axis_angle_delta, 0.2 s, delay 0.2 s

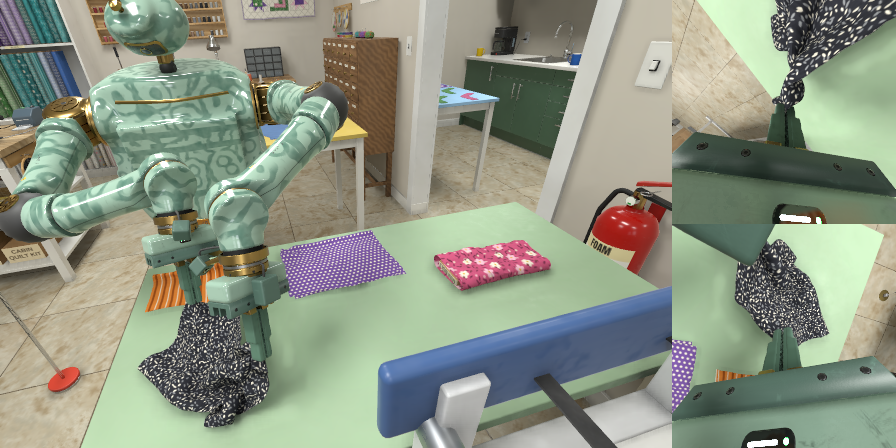R 529 20 936, 34 -1 -94, 47 -86 18, 2. L 680 133 934, 42 -1 -91, -62 73 -29, 2. Base. Camera 1028 181 1338, -84 18 -51, 24 97 -5

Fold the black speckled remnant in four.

right position: 0.4 -1.9 4.3; rotation: -0.36 -0.16 0.92 15.5; gripper: 0.3
left position: -1.8 2.4 4.4; rotation: -0.40 -0.16 0.91 12.0; gripper: 0.3
base: 0.0 0.0 0.0
